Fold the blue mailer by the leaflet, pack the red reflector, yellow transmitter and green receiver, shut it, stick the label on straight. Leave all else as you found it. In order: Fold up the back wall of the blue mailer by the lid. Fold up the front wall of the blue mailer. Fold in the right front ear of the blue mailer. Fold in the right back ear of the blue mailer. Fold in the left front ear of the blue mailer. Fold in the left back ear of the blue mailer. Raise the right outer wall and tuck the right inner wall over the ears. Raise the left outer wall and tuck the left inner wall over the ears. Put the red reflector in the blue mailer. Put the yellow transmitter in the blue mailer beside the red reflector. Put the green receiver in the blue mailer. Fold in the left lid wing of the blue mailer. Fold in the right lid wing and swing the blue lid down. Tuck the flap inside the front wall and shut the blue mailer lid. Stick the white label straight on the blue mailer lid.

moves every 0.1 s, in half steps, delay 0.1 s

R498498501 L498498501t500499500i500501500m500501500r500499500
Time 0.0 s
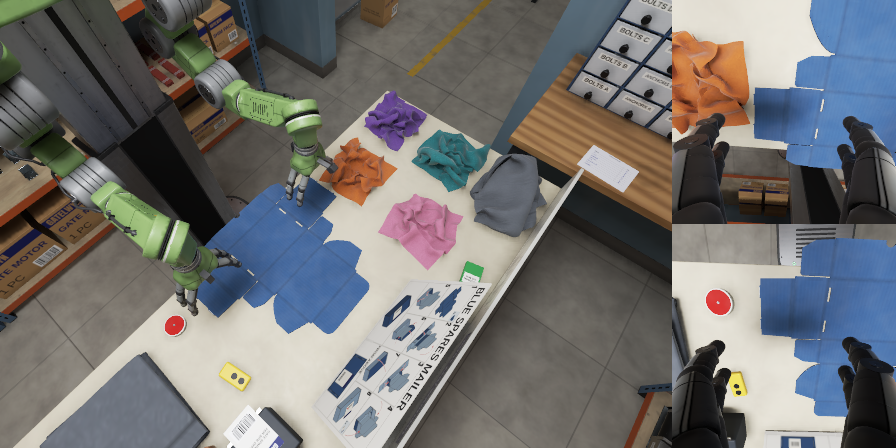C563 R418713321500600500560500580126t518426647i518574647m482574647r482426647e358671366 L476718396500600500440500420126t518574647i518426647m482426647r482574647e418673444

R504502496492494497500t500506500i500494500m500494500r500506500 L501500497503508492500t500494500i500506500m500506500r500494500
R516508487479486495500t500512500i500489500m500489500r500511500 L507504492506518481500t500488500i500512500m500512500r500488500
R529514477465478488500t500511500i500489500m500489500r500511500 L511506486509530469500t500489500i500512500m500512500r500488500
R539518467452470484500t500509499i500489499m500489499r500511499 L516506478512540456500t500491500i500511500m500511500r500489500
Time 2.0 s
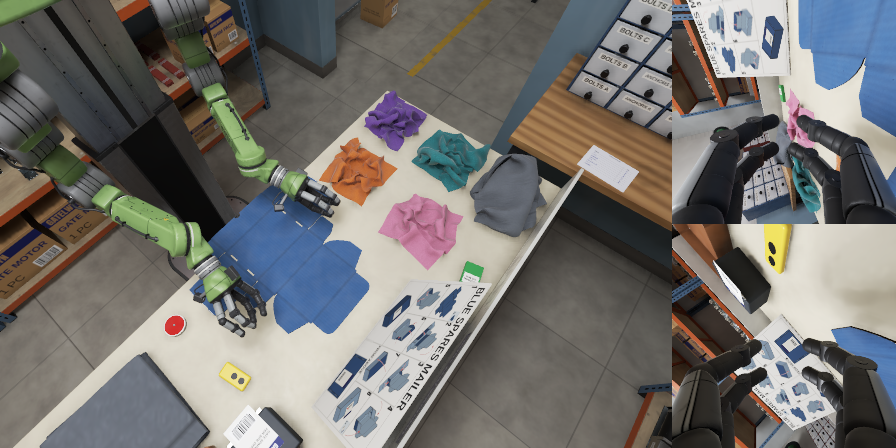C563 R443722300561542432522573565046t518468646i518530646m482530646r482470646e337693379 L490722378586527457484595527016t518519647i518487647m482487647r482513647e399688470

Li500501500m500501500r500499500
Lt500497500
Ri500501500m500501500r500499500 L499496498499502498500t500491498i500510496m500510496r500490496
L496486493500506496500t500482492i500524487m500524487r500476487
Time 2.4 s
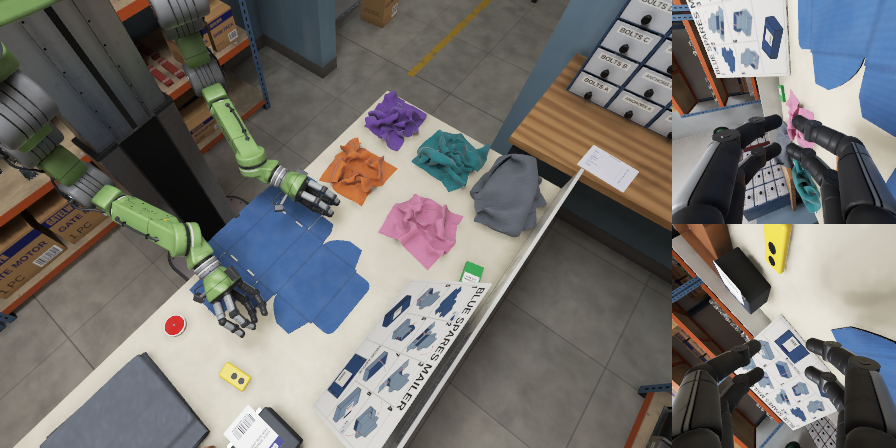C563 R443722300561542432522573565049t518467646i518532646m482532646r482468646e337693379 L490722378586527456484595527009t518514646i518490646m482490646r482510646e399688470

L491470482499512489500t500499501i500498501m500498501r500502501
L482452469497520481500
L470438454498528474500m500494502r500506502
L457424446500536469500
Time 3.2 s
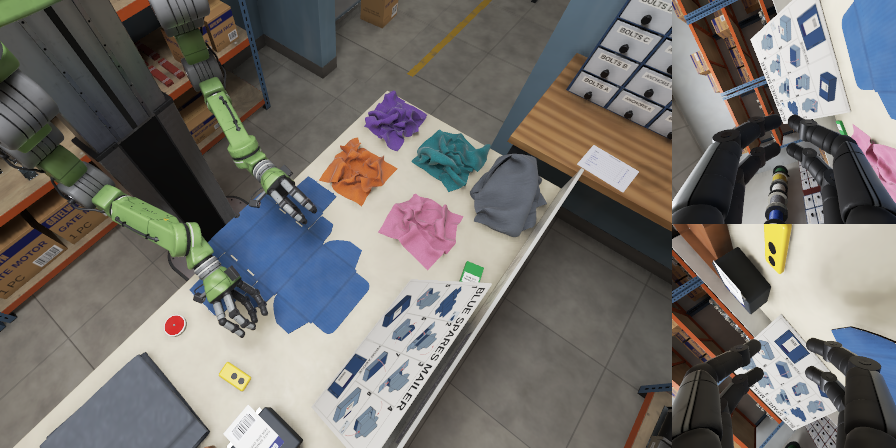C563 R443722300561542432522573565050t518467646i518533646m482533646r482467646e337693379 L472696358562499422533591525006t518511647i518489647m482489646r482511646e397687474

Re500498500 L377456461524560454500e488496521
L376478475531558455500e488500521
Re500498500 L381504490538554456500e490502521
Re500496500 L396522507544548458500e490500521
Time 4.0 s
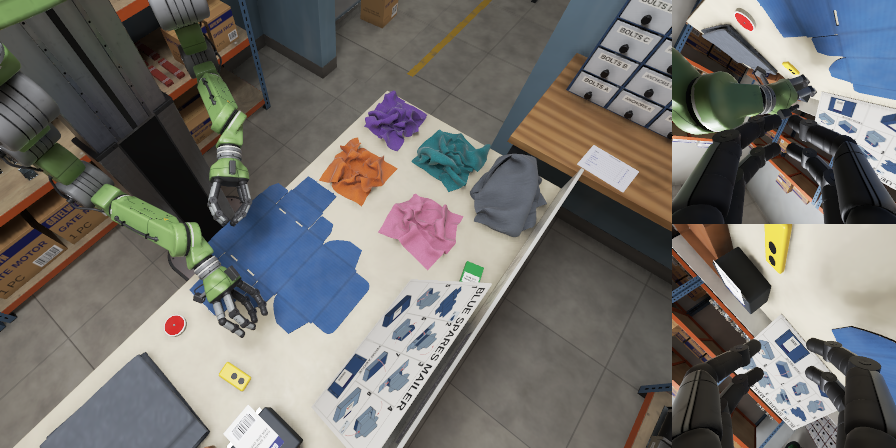C563 R443722300561541432522573565050t518467646i518533646m482533646r482467646e337692379 L428699357503534406591538517006t518511647i518489647m482489646r482511646e394685485

L501544564547510469500
L512534563543504474500
L518526558536500478500
L520518548529498481500
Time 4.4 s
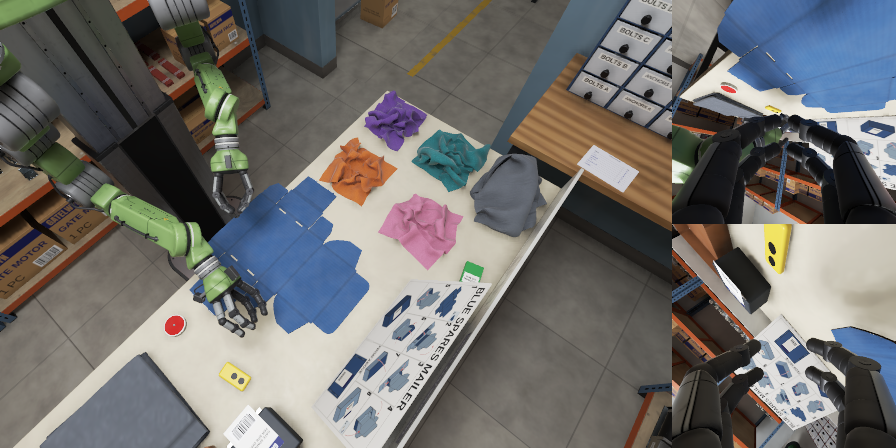C563 R442722300561542432522573565050t518467646i518533646m482533646r482467646e337692379 L429708371508562422598511519006t518511647i518489647m482489646r482511646e392682489

L516512537521498487500
L511506521512500492500
Le504530496
hold
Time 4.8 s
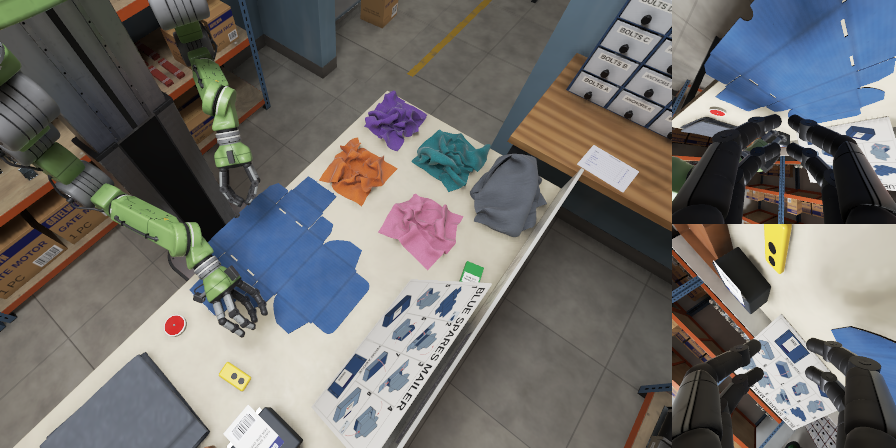C563 R443722300561542432522573565050t518467646i518533646m482533646r482467646e337692379 L432711378514570430598500520006t518511647i518489647m482489646r482511646e392679491

hold
hold
hold
R503496496
R507492492496498497500
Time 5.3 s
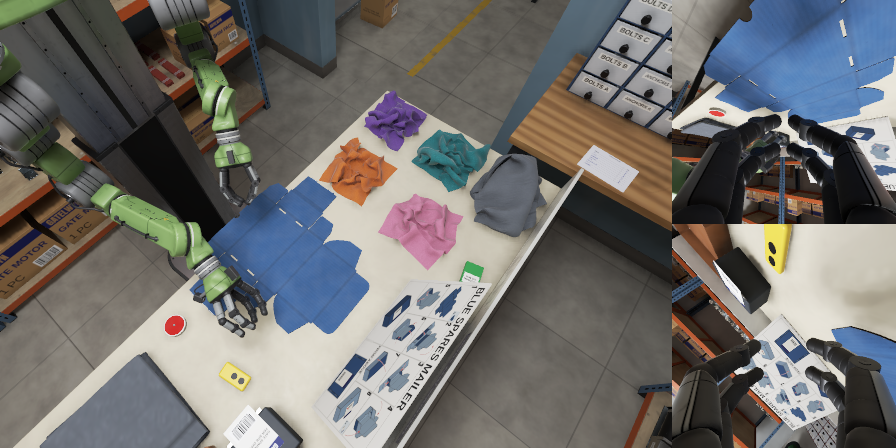C563 R443722300561542432522573565050t518467646i518533646m482533646r482467646e337692379 L432711378514570431598500520006t518511647i518489647m482489646r482511646e392680490

R513486487490496494500
R521480483487496491500
R527474478486494489500
R532468475483492488500
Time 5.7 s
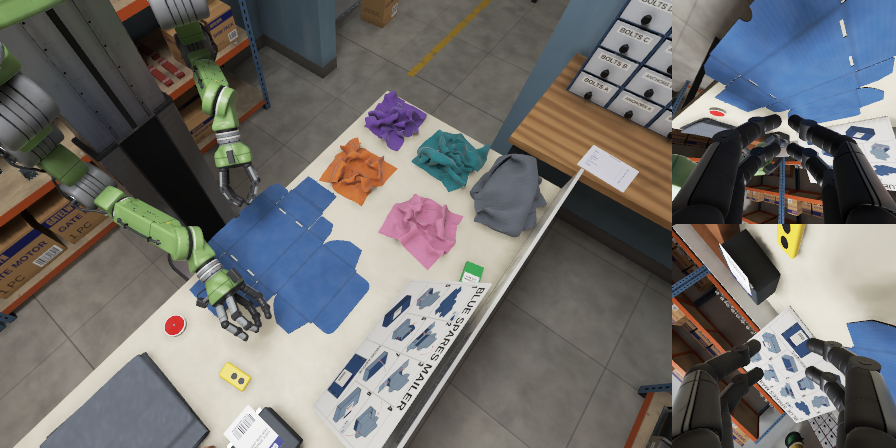C563 R447718297565533431524576560050t518467646i518533646m482533646r482467646e339693378 L432711378514570431598500520006t518511647i518489647m482489646r482511646e392680490

R536460473479490486500
R539456471476488483500e529504486
R543450474473486482500e531502482
R542446477470482481500
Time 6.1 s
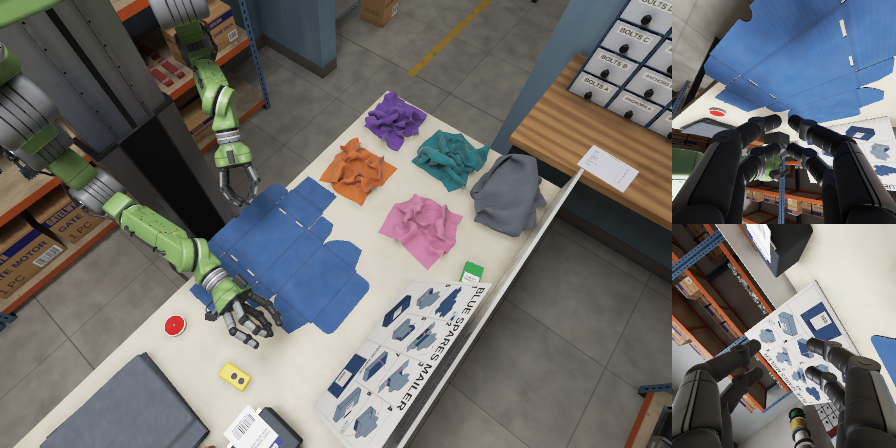C563 R455709290573514433529582549050t518467646i518533646m482533646r482467646e345694375 L432711378514571431598500520006t518511647i518489647m482489646r482511646e392680490

R542444481470480481500
R542444486469478482500 L498498501
R542444490467474483500
R538448496465470484500e538498465
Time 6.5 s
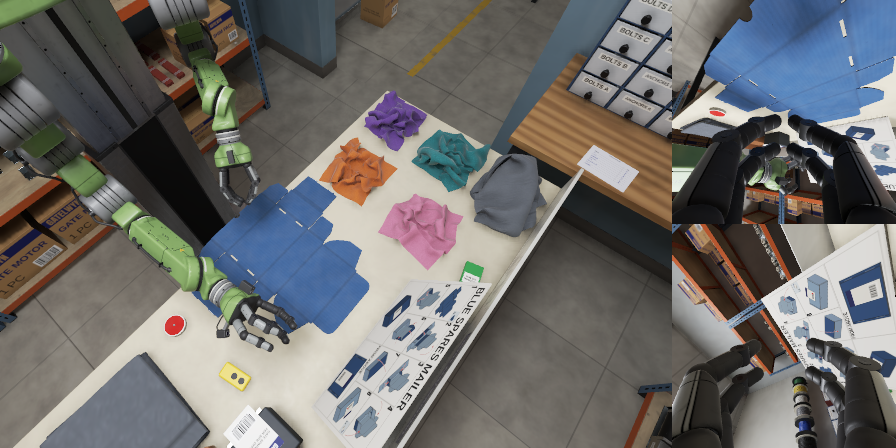C563 R465696287583489445534588534050t518467646i518533646m482533646r482467646e352695370 L432711378514570431598500520006t518511647i518489647m482489646r482511646e392680491

R534452505464468487500e537500461
R528458511466466490500e535498458
R523464515465464493500
R516476519466462495500
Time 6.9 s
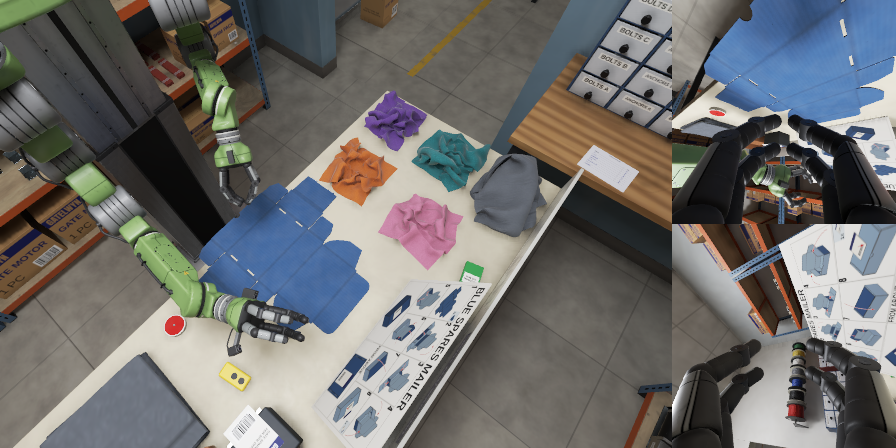C563 R473685289591470472536592519050t518467646i518533646m482533646r482467646e361694362 L432711378514570430598500520006t518511647i518489647m482489646r482511646e392681491

R506486521466460499500
R497496521465460502500
R488508521467460505500
R481516521469460509500
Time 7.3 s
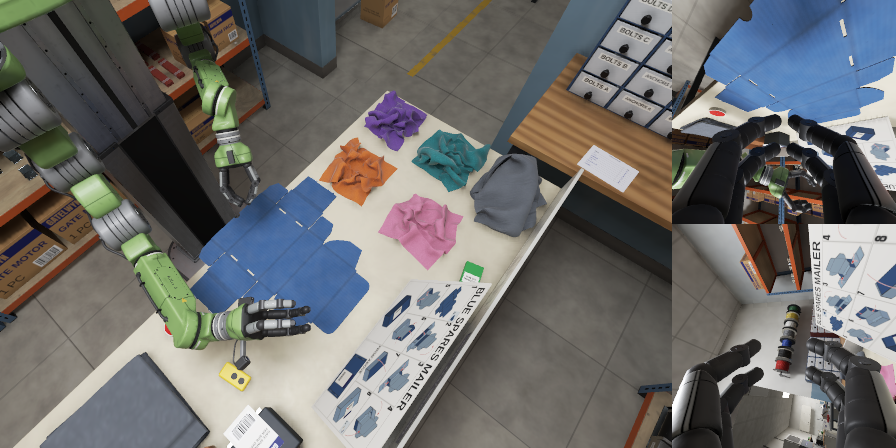C563 R474683294594467507533594505050t518467646i518533646m482533646r482467646e367692351 L432711378514570431598500520006t518511647i518489647m482489646r482511646e392681491

R472524516468462512500
R464530514470464515500
R458536510471464517500
R453538504473466518500e509468446
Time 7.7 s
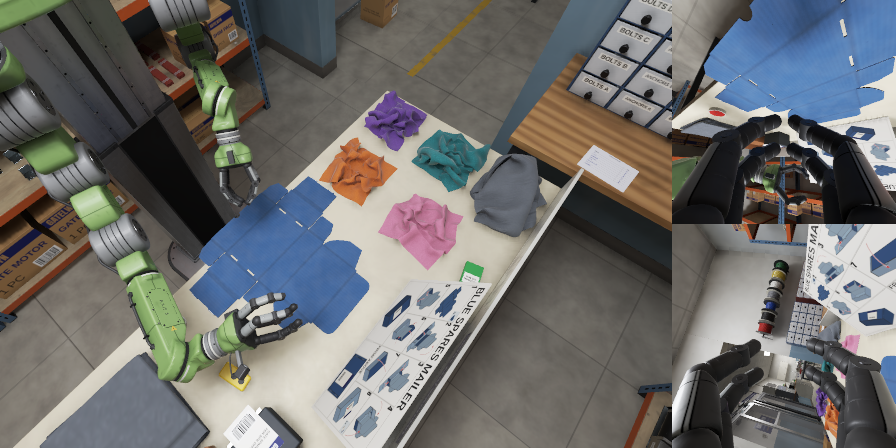C563 R468690298590481539524597491050t518467646i518533646m482533646r482467646e371689339 L432711378514571431598500520006t518511647i518489647m482489646r482511646e392681491

R448540499476470519500e506466450
R445540497476472519500
R445538492478474518500
R448534490479478517500
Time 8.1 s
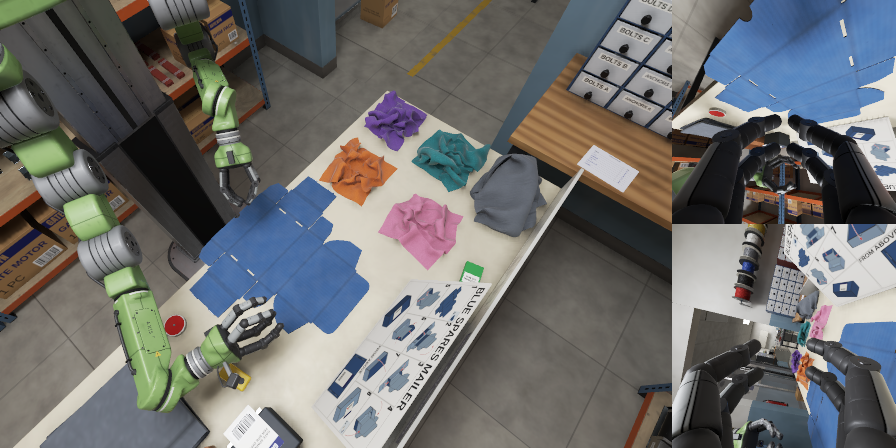C563 R456699297581502559514596477050t518467646i518533646m482533646r482467646e372682329 L432711378514571431598500520006t518511647i518489647m482489646r482511646e392680491

R450530489481480516500
R454528489485484514500
R460522491487486513500
R467518492490490512500
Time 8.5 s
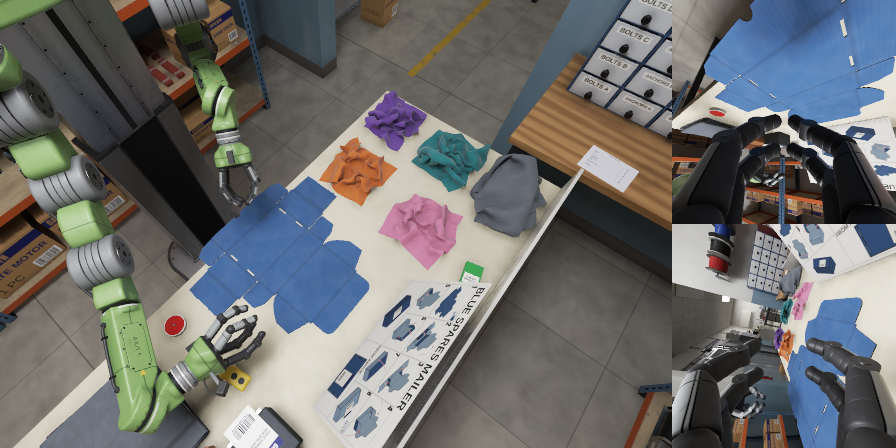C563 R445707295571518568507594467050t518467646i518533646m482533646r482467646e372678322 L432711378514571431598500520006t518511647i518489647m482489646r482511646e392680491

R475512495493492508500
R483506497494494505500
R493502499
hold
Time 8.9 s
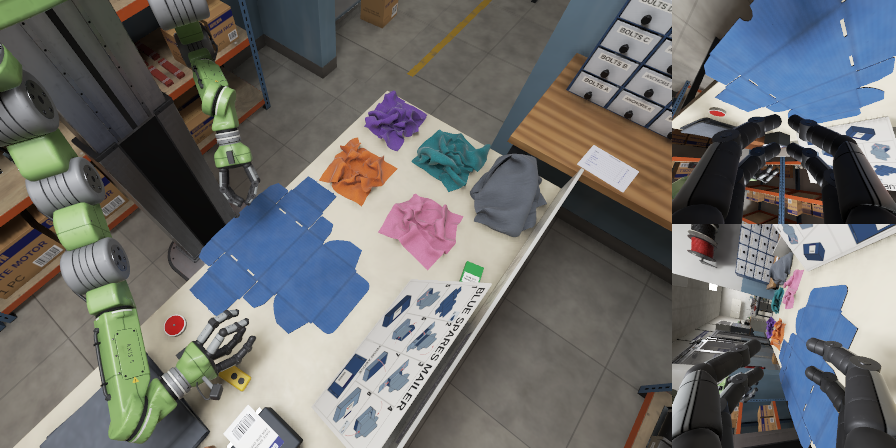C563 R440710293566526570504593462050t518467646i518533646m482533646r482467646e371675319 L432711378514571431598500520006t518511647i518489647m482489646r482511646e392680491

R499498503
hold
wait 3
R500496504
hold
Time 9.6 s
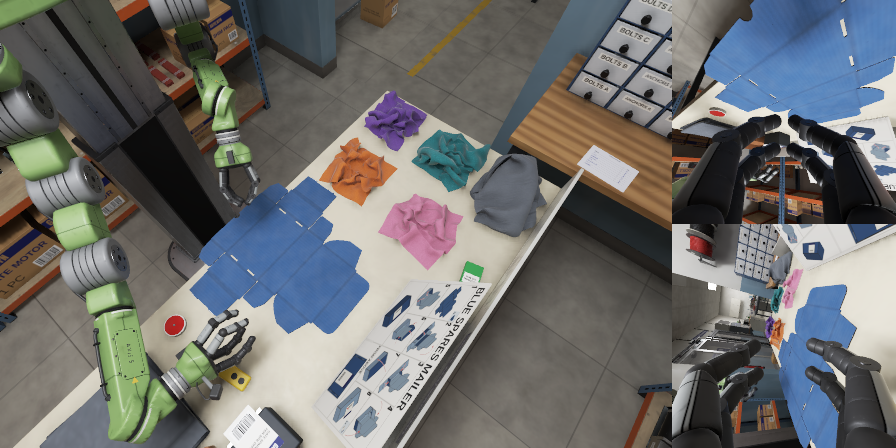C563 R440710293566526570504593462050t518467646i518533646m482533646r482467646e371675319 L432711378514571431598500520006t518511647i518489647m482489646r482511646e392680491

hold
hold
B496501502
B484503507
B472506513
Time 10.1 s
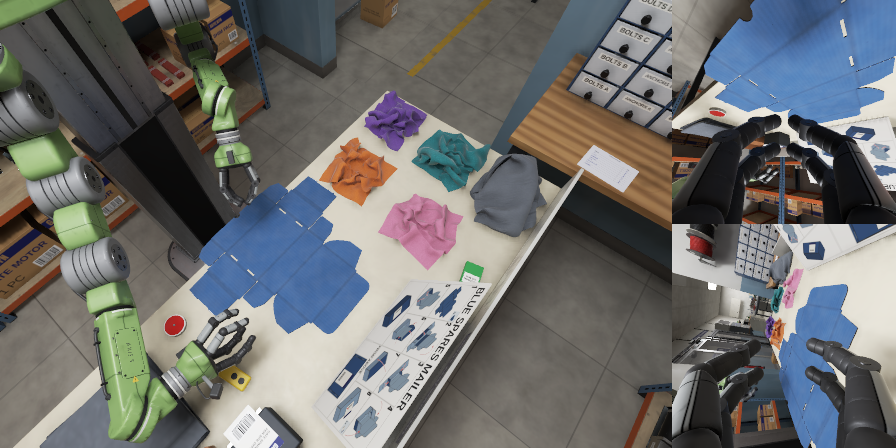C563 R440710294566526571504593463050t518467646i518533646m482533646r482467646e371675320 L432711378514571431598500520006t518511647i518489647m482489646r482511646e391680491

B468507515
B474505512
L500500504500498500500
hold
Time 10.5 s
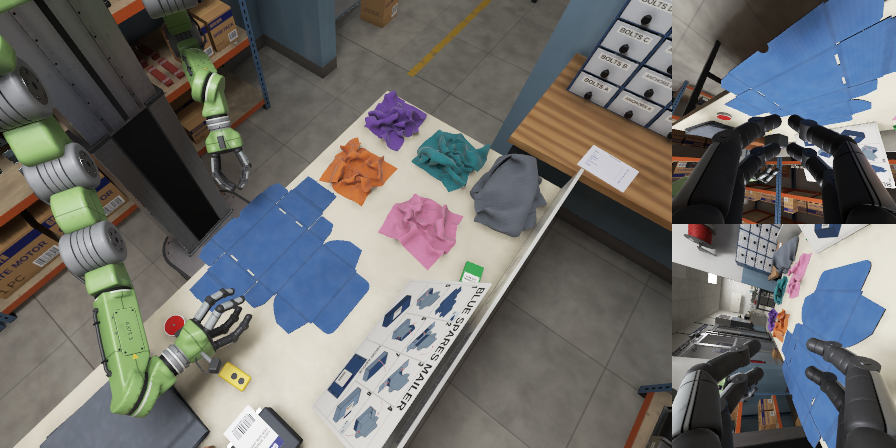C563 R436709307563526573506592462050t518467646i518533646m482533646r482467646e367675330 L424710392517570431597500524006t518511647i518489647m482489646r482511646e380680502

L513506482
hold
hold
hold
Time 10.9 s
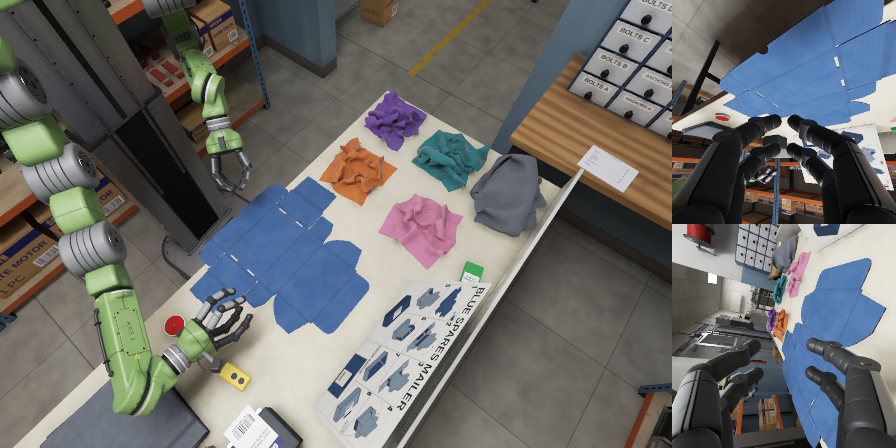C563 R438710305563526573505593463050t518467646i518533646m482533646r482467646e367675329 L426711389517571432597500525006t518511647i518489647m482489646r482511646e381680501

hold
hold
hold
hold
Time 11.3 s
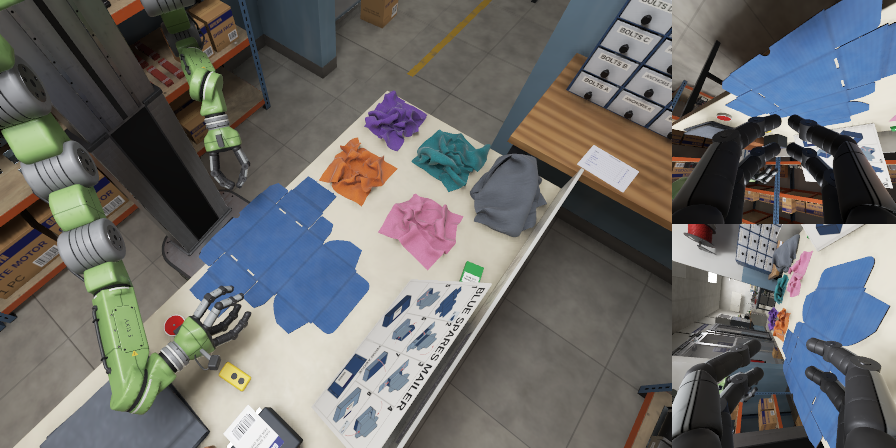C563 R436709307563526573506592462050t518467646i518533646m482533646r482467646e367675329 L424710391518570431597500525006t518511647i518489647m482489646r482511646e381680502

R502502499 L502502499
R499510503e498512501 L499510503e501510502
R496524504e500528500 L496526504e500528500
R497538504e500540500 L496540504e500540500
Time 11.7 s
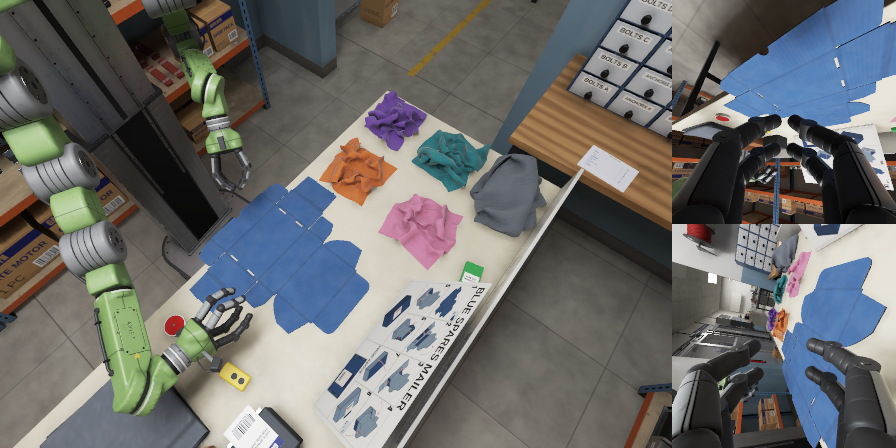C563 R437711306563526573505593463050t518467646i518533646m482533646r482467646e367676329 L425712390518571432597500525006t518511647i518489647m482489646r482511646e381681502

R499548503e501544497 L499548503e500544500
R500550500e501544497 L501552502e499546498
R500546500e500544500 L500546500e499546498
R499534503e499542503 L498532501e502542499
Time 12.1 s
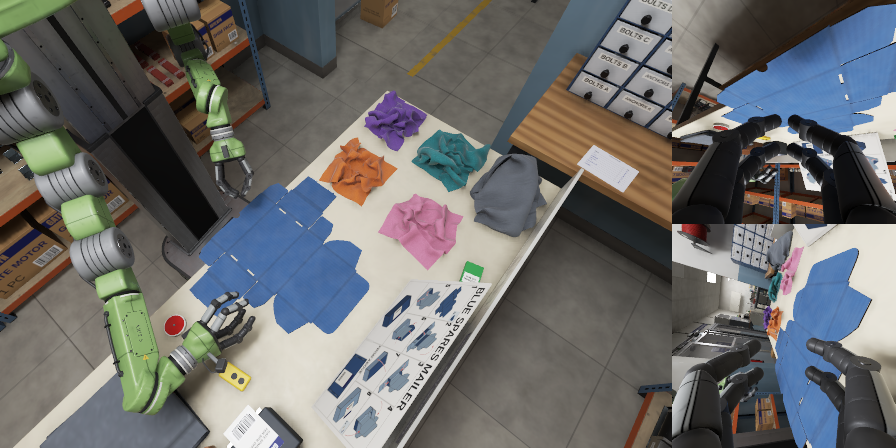C563 R437721307563526573505593463050t518467646i518533646m482533646r482467646e367685329 L425722391518571432597500525006t518511647i518489647m482489646r482511646e380690502

R499516503e499530503 L499516503e501528497
Re500512500
hold
hold
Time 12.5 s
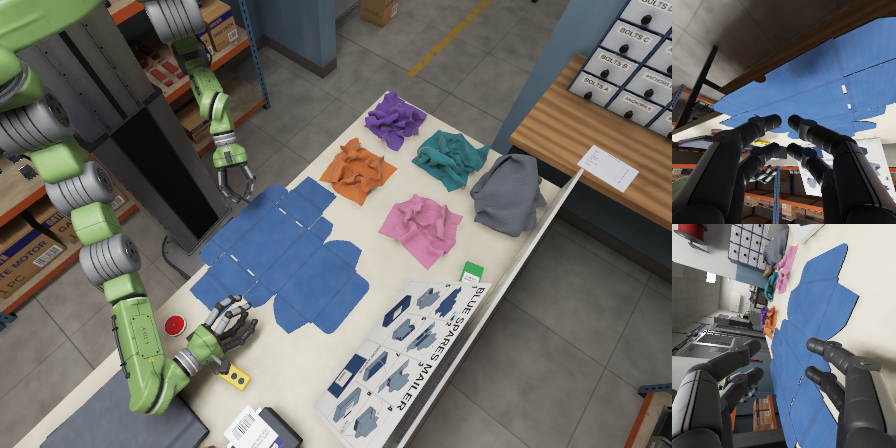C563 R437726306563526573505593463050t518467646i518533646m482533646r482467646e367692329 L425727391518571431597500525006t518511647i518489647m482489646r482511646e381696502

hold
R506510499 L499522503
R514520497 L499544503
R518524495 L499562503
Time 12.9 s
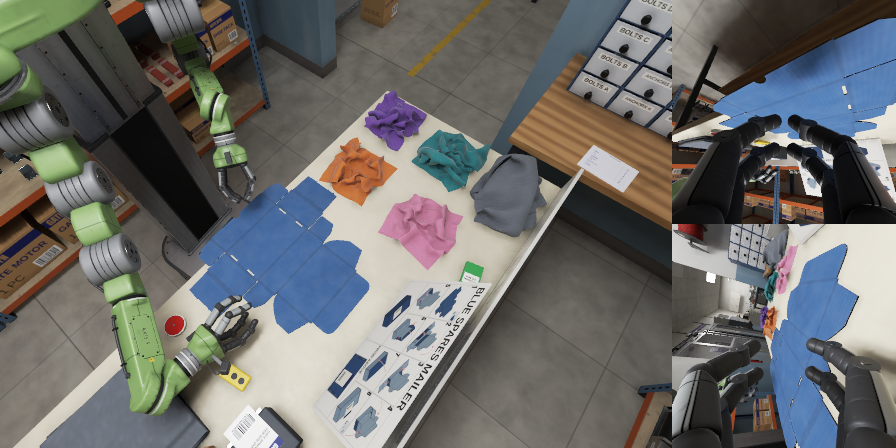C563 R437727306563526573505593463050t518467646i518533646m482533646r482467646e367691329 L425729391518571432597500525006t518511647i518489647m482489646r482511646e380696502

R518522495 L499568503
R510514497 L500556504
L498538505
L496526504
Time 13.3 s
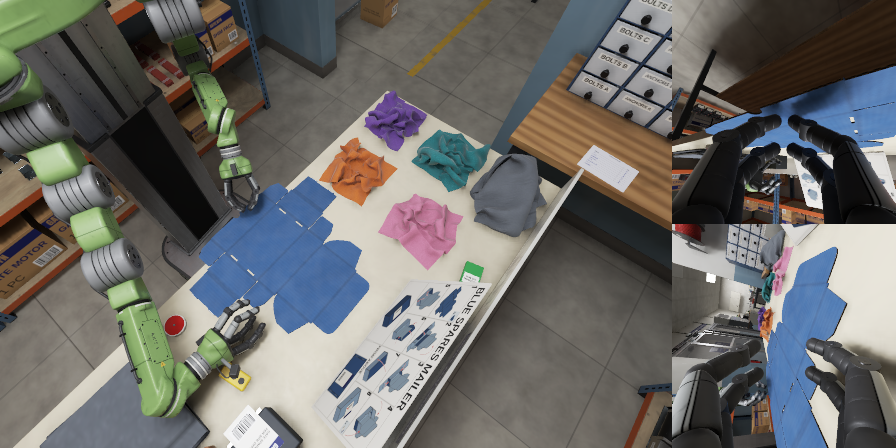C563 R441731305563526573506593463050t518467646i518533646m482533646r482467646e370689325 L425742391518571432597500525006t518511647i518489647m482489646r482511646e380698503

L496522504
Re500498500 L497518504e499522498
Lt501500500
hold
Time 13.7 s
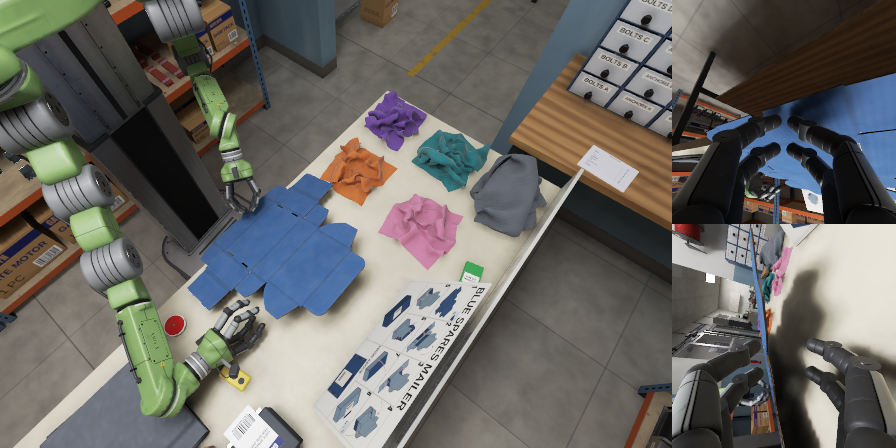C563 R440731305563526573505593462050t518467646i518533646m482533646r482467646e370689325 L425746391518571431597500525006t518511646i518489647m482489646r482511646e380700503

hold
hold
hold
Lt501502501
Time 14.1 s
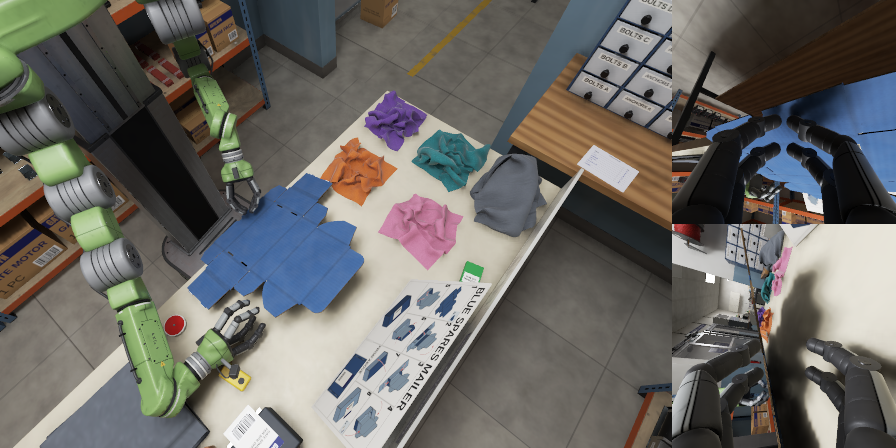C563 R441731305563526573505593463050t518467646i518533646m482533646r482467646e370689325 L425746391518571431597500525005t518510646i518489647m482489646r482511646e380701503

R500496504t500502500i500497500m500497500r500503500
R503486514496498496500t500508500i500492500m500492500r500508500
R509476527493496490500t500502500i500499500m500499500r500501500
R523476546494496492500t500508498i500487497m500487497r500513497 Lt500502501
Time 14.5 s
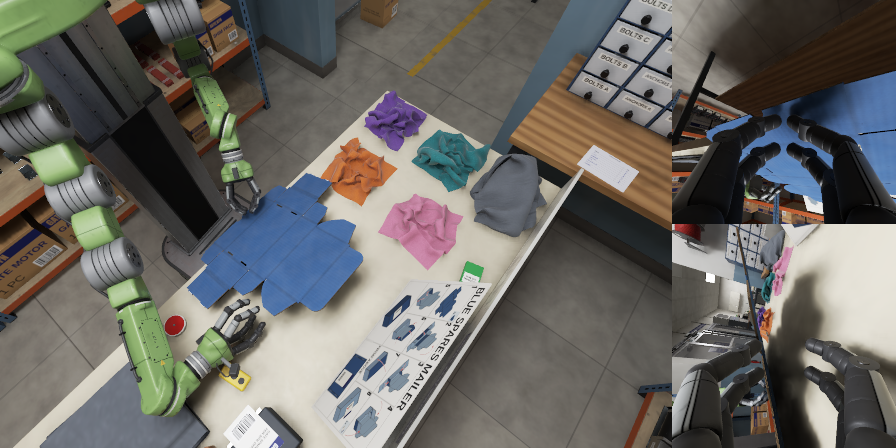C563 R441730306563526573507592461045t518470646i518530647m482530647r482470647e370690327 L425746391518571432597500525005t519510646i518489647m482489646r482511646e380701503

R540482561496496496500t500501500i500498500m500498500r500502500
R549490567498498496500t500503501i500496501m500496501r500504501
R552496563t500502501i500499501m500499501r500501501
R541500551t500504501 Lt500503502
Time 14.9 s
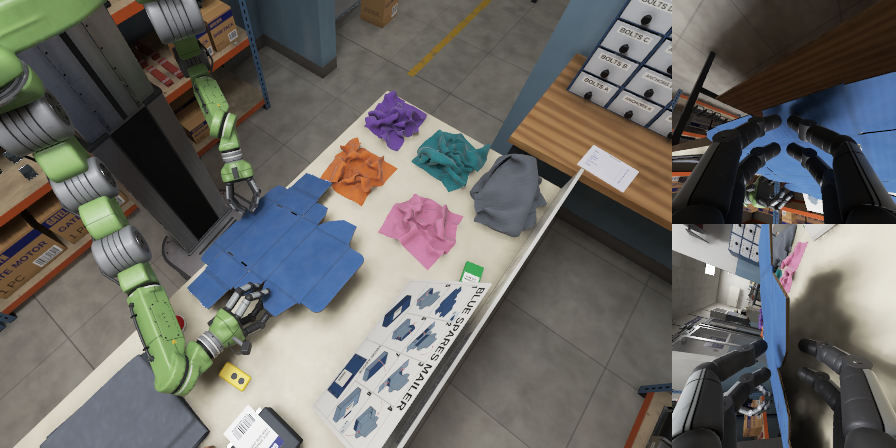C563 R449727318562526574511590458034t518474646i518525646m482525646r482475646e371695336 L425746391518571431597500525005t518510646i518489647m482489646r482511646e380701503

R530500537t500510497i500485495m500485495r500515495
R514500520t500501500i500499500m500499500r500501500
hold
hold
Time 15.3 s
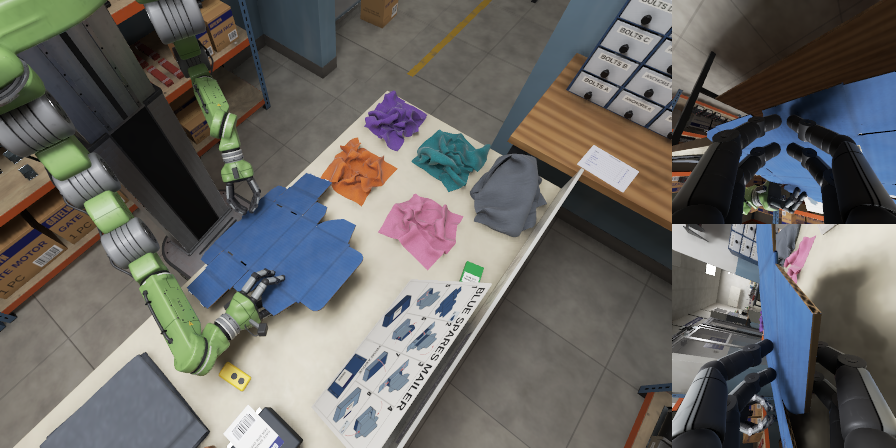C563 R456727326562526574512590458018t518482645i518516644m482516644r482484644e372697341 L425746391518571431597500525005t518510647i518489647m482489646r482511646e380701503

Lt501504501
hold
hold
Rt500505500i500496500m500496500r500504500
